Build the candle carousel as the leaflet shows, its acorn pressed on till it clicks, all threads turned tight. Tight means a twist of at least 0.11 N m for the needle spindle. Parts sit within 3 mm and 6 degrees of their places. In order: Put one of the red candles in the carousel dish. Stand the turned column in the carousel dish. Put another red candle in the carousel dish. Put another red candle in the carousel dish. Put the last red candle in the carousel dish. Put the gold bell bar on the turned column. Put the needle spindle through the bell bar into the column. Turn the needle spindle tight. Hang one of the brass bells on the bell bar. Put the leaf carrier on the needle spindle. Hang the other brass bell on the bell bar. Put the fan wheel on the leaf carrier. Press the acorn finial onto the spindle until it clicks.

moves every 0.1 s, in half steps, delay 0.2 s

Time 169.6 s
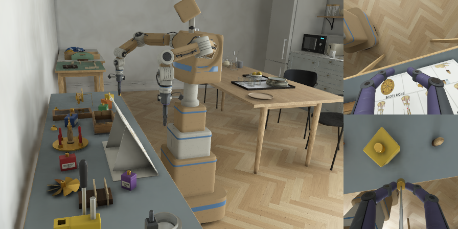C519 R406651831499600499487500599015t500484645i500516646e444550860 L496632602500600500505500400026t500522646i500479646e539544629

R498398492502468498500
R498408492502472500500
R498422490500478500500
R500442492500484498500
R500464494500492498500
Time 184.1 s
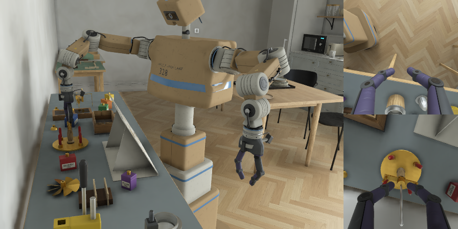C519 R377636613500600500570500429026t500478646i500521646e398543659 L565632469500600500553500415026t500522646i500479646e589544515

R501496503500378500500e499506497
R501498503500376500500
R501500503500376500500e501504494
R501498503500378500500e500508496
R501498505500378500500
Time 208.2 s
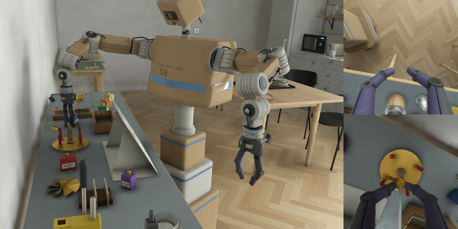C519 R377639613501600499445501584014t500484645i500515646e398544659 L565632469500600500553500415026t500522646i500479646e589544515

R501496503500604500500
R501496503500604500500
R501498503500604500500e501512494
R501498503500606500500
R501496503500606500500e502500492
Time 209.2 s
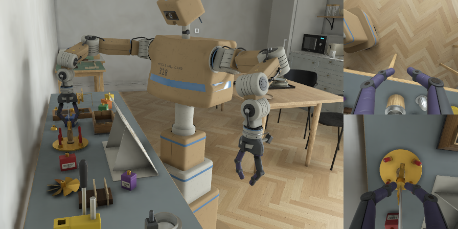C519 R377639613500600500597500525014t500484645i500515646e397549660 L565632469500600500553500415026t500522646i500479646e589544515

R501498503500528500500
R501496503500528500500
R501496503500528500500e502496492
R500498504500528500500e502488492
R501496503500528500500
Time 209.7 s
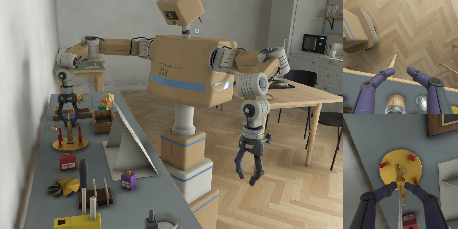C519 R377639613500600500600500498014t500484645i500515646e397550660 L565632469500600500553500415026t500522646i500479646e589544515

R501496503500528500500
R500498504500528500500
R500496504500528500500
R501496503500528500500
R501498503500528500500e499498493
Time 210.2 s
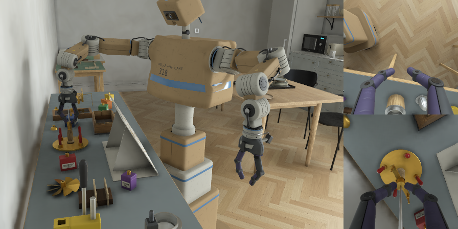C519 R377639613500600500597500475014t500484645i500515646e397549660 L565632469500600500553500415026t500522646i500479646e589544515

R501498503500528500500
R500496504500528500500
R500496504498528499500
R500498504500528500500
R501498503500530500500
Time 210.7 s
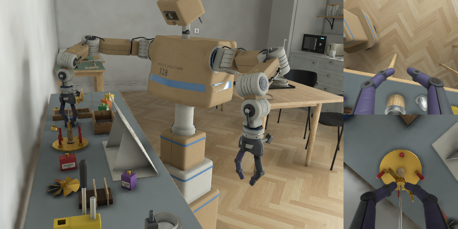C519 R377639613500600500586500450014t500484645i500515646e397550660 L565632469500600500553500415026t500522646i500479646e589544515

R501496503499530502500e503496495
R501496505499528502500
R501498505500528500500e501492494
R501498503500528500500
R501496503500528500500
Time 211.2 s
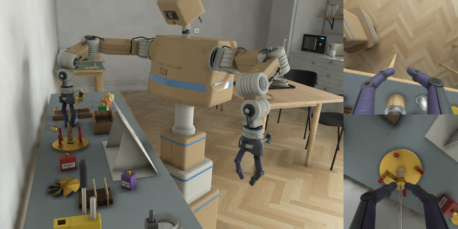C519 R377639613499600499572500431014t500484645i500515646e397550660 L565632469500600500553500415026t500522646i500479646e589544515

R501496503500528500500
R500498504500530500500
R500496504500528500500
R502496504500528500500e499498495
R501498503500528500500
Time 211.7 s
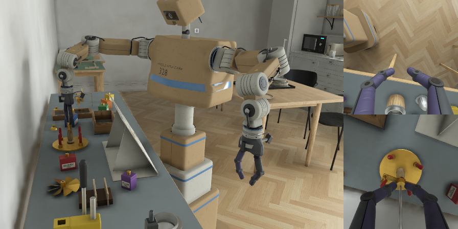C519 R377639613500600500552500415014t500484645i500515646e397550660 L565632469500600500553500415026t500522646i500479646e589544515

R501496503500528500500e503498490
R501496505500528500500
R501498505500522500500
R500498504500514500500
R501498503500500500500
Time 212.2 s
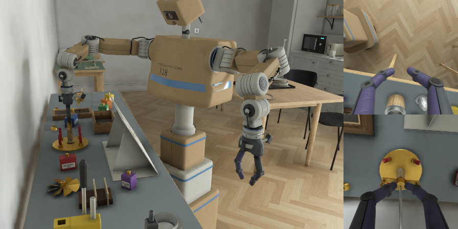C519 R377639613500600500529500404014t500484645i500515646e397550660 L565632469500600500553500415026t500522646i500479646e589544515

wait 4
Rt500523489i500465480
Rt500511495i500482492
Rt500499500i500500501
Rt500498500i500502500
Rt500496500i500504500
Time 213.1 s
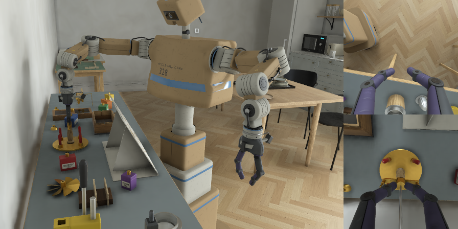C519 R377639613500600500529500404015t500483645i500515646e397550660 L565632469500600500553500415026t500522646i500479646e589544515

Ri500504499
hold
R501498503t500501500i500504500
Rt500501500i500504500
R502488501i500504500 L495496513500498500500
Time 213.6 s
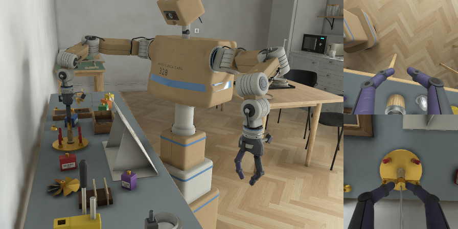C519 R377639614500600500529500404022t500479645i500518646e397550660 L565632470500600500553500415026t500522646i500479646e589544515

R502472501i500504500e503476495 L487494527500494500500
R508462509e501468505 L478488547500484500500
R519464527t500498500i500502500e497470526 L467482566500474500500
R534476549t500492500i500506500e492478551 L458476582500468500500
R546490565t500492501e492482562 L454474589500464500500
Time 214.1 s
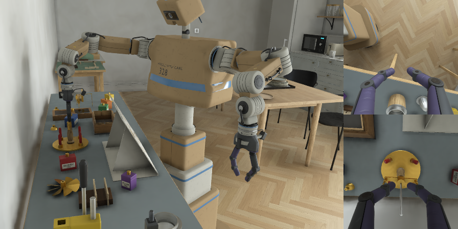C519 R378634614500600500529500404025t500480645i500522646e397546661 L561631476500600500559500419026t500522646i500479646e592544516

R551502568e494488563 L456476585502466501500
R548508564e496498555 L462480575502470501500
R540506551t500499500e499502543 L469486558502478501500e488486498
R528504536 L480492539502486501500e489484499
R516500521 L488496525
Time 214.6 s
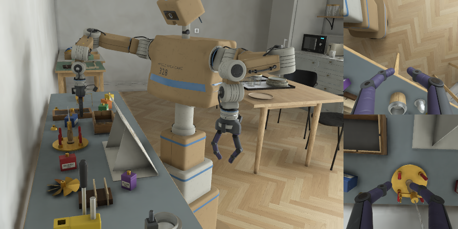C519 R390633631499600500529500404039t500472646i500527646e395542680 L549626497500600499580499441026t500522646i500479646e596542517

hold
hold
R502498501
hold
hold
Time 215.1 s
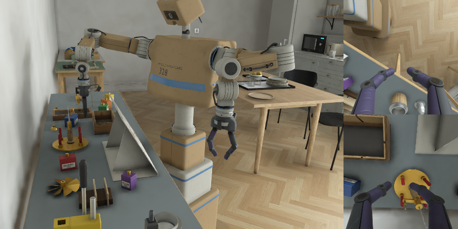C519 R392633633500600500529500404039t500472646i500528646e395542682 L548625500500600499582500443026t500522646i500479646e596541517

B499500500
B492501497
B480502491
B467504485
B456506480
B447507476
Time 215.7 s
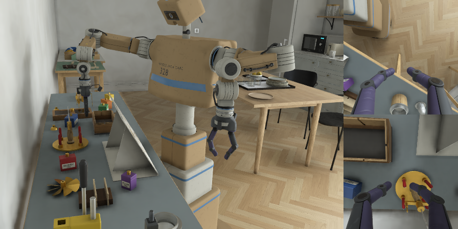C519 R394634636500600500528500404039t500472646i500528646e398542686 L548626501500600500581500442026t500522646i500479646e598541519

B438508472
B435508471
B436508472
B438508473
L502498501 B447507476
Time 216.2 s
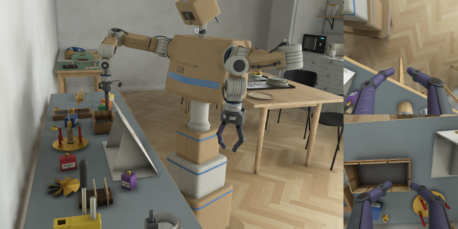C519 R418633666500600500519500402039t500472646i500528646e425542714 L560625518500600499576500435026t500522646i500479646e609541530

B455506479
L500498500 B467504485
B479503491
B492500495
B500495492
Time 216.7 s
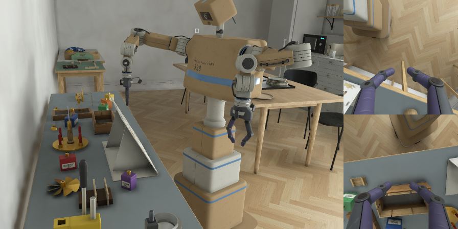C519 R442633691500600500511500401039t500472646i500528646e454542739 L571625532500600500570500429026t500522646i500479646e621541540

B502488483
B503481472
B503474462
B504466452
B504460443
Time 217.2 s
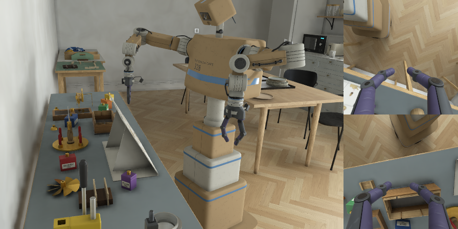C519 R440633701500600500506500400039t500472646i500528646e455542748 L561626535500600500566500425026t500522646i500479646e612541541

B504455436
B504450428
B504448424
B503444419
B503443418
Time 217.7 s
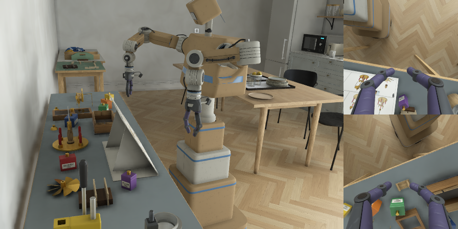C519 R437633750500600500482500402039t500472646i500528646e464542798 L515626561500600500547500412026t500522646i500479646e560541557

B503441415
B504442416
B504444420
B503447423
B503450427
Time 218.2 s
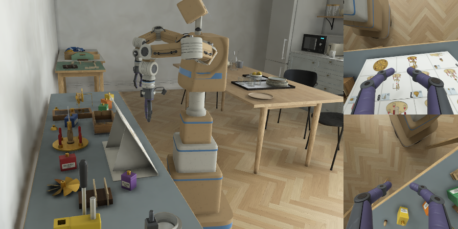C519 R449634811500600500454500411039t500472646i500528646e489542848 L468625607500600500519500402026t500522646i500479646e510541589

B503454434
B503458440
B503464449
B503471459
B502478469
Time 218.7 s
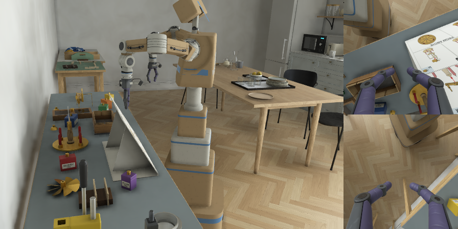C519 R473634856500600500434500425039t500472646i500528646e518542881 L441625653500600500494500400026t500522646i500479646e479541624

B501486478
B501494489
B503499496
B509503497
B516506493
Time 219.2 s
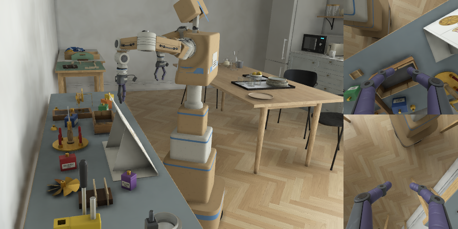C519 R483634870500600500428500431039t500472646i500528646e528542889 L435625670499600500486500401026t500522646i500479646e472541635

B523509489
B529511486
B534513484
B539515481
B543516479
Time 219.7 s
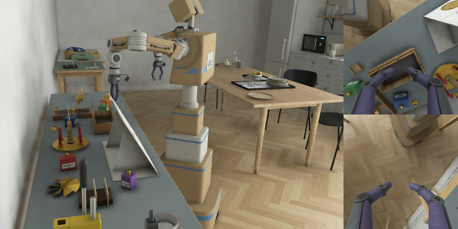C519 R476634871500600500425500433039t500472646i500528646e522542888 L422625673499600500483500401026t500522646i500479646e458541637

B545517478
B547517478
B547517478
B544516479
B541515480
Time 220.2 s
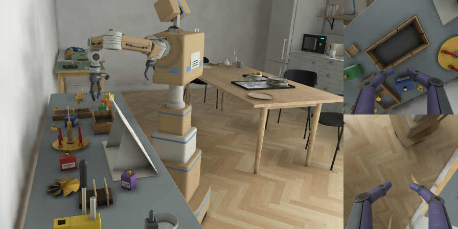C519 R462633874500600500421500439039t500472646i500528646e508542889 L393625681499600500475500403026t500522646i500479646e426541643

B537513482
B532512484
B526510487
B520507490
B512504494
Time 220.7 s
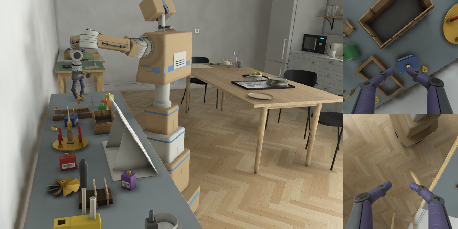C519 R447633879500600500416500445039t500472646i500528646e495542890 L364625691500600500468500405026t500522646i500479646e393541651

hold
hold
hold
hold
hold
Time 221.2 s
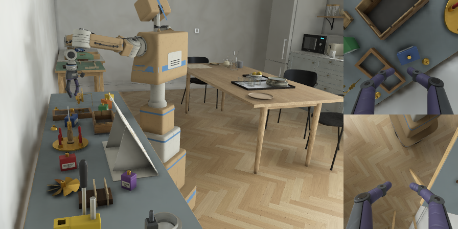C519 R445633880500600500416500446039t500472646i500528646e493542891 L359625694499600500467500406026t500522646i500479646e389541652

hold
hold
L501498499
L492500486500496500500
L480508472500490500500
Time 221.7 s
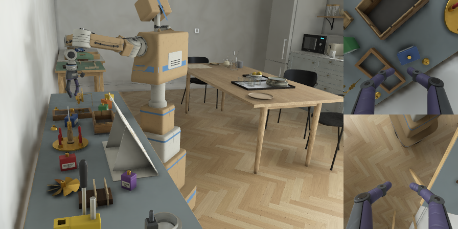C519 R445633880500600500416500446039t500472646i500528646e493542890 L359625694500600500467500406026t500522646i500479646e389541652

L468522456500482500500
L455534443500474500500
L450548435500466500500
L448556433499462501500
L451562436500462503500
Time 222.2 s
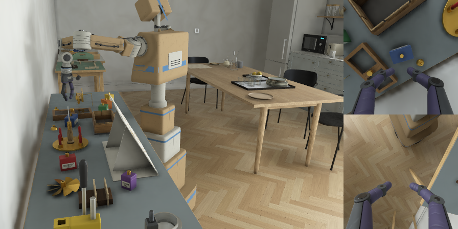C519 R445633880500600500416500446039t500472646i500528646e493542890 L351631684501600500482500402026t500522646i500479646e389545651

L454564442500462503500
L462562450500468503500e481540524
L471556462499474501500e481542527
L483544477500484503500e487534518
L493528490500490503500
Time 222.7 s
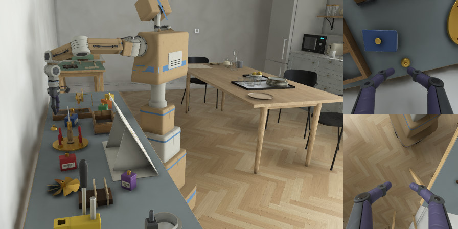C519 R445633880500600500416500446039t500472646i500528646e493542890 L339647670501600501511500401026t500522646i500479646e385552655

L499512496
hold
L501498501
hold
hold
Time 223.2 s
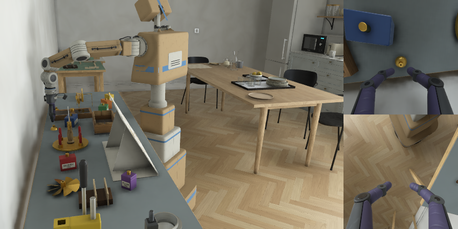C519 R445633880500600500416500446039t500472646i500528646e493542890 L337654666500600501520500402026t500522646i500479646e384557658

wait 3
L504508499
L504520499
L503528500
L503532500
L503528500499500501500
